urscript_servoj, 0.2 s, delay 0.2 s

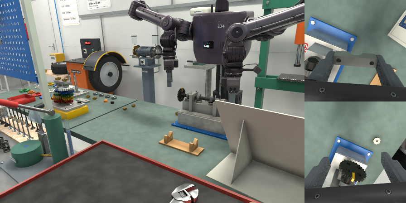R joints 123 38 -116 127 -70 17 55, 378 -132 1075, 0 1 -100, -87 -50 0, 86. L joints 114 48 -119 117 -73 8 85, 426 207 1029, 1 1 -100, 95 32 1, 67. Torso joints 815. Base. Camera 1321 496 1360, -74 -59 -32, -61 79 -5
servoj([2.1401, 0.6708, -2.0321, 2.2099, -1.2275, 0.2973, 0.9676]) # right
rq_move(55) # right
servoj([1.9836, 0.8402, -2.0766, 2.0405, -1.2824, 0.1440, 1.4789]) # left
rq_move(99) # left
set_torso([0.815])
set_base([0.000, 0.000, 0.0000])

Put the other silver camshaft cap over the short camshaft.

servoj([2.1694, 0.9028, -2.2376, 2.2164, -1.2152, 0.1769, 0.3009]) # right
servoj([2.1225, 0.7668, -2.0782, 2.1139, -1.2841, 0.2719, 1.4679]) # left
rq_move(121) # left
set_base([0.000, 0.000, -0.0001])
